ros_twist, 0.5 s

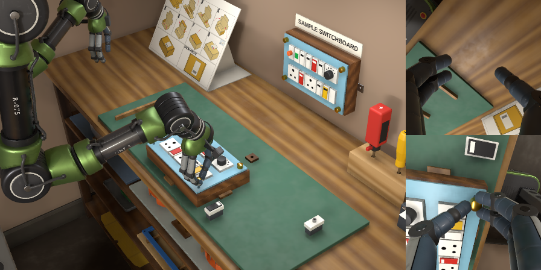R 409 -267 97, -4 -1 -100, -97 -25 4, 5, tips 0 -11 144, 12 11 146, -12 10 146. L 461 386 166, 0 0 -100, 73 69 0, 56, tips 0 37 146, 12 -36 146, -12 -36 147. Base. Camera -131 -1194 1006, 42 69 -59, 83 -55 -6

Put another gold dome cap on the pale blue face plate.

right_twist: {linear: {x: -0.001, y: 0.000, z: -0.023}, angular: {x: -0.01, y: 0.06, z: 0.00}}
right_gripper: {position: 0.000}
right_thumb: {thumb_x: 0.000, thumb_y: 0.000, thumb_z: 0.000}
right_index: {index_x: 0.000, index_y: 0.000, index_z: 0.000}
right_middle: {middle_x: 0.000, middle_y: 0.000, middle_z: 0.000}
left_twist: {linear: {x: 0.000, y: 0.000, z: 0.000}, angular: {x: 0.00, y: 0.00, z: 0.00}}
left_gripper: {position: 0.056}
left_thumb: {thumb_x: 0.000, thumb_y: 0.000, thumb_z: 0.000}
left_index: {index_x: 0.000, index_y: 0.000, index_z: 0.000}
left_middle: {middle_x: 0.000, middle_y: 0.000, middle_z: 0.000}
cmd_vel: {linear: {x: 0.000, y: 0.000}, angular: {z: 0.000}}
